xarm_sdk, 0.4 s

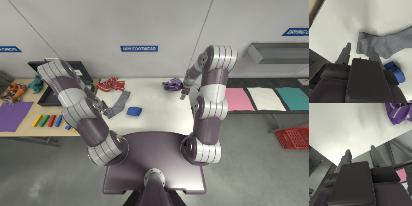R 470 -226 1013, 1 0 -100, 94 -35 1, 60. L 367 409 926, 10 8 -99, 60 -80 -1, 56. Base. Head 0 60. Camera 10 2 1688, 50 0 -87, 0 -100 0
right.set_servo_cartesian([470.4, -225.8, 1013.2, 179.5, -0.1, 69.8])
right.set_gripper_position(544)
left.set_servo_cartesian([367.0, 408.7, 925.9, -179.5, -7.4, 37.1])
left.set_gripper_position(506)
base.move(0.0, 0.0, 0.0)
head.move(0.0, 60.0)

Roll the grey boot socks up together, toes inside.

right.set_servo_cartesian([470.4, -226.2, 1013.2, 179.5, -0.2, 69.8])
left.set_servo_cartesian([360.7, 410.3, 917.4, -189.7, -8.8, 38.6])
left.set_gripper_position(561)
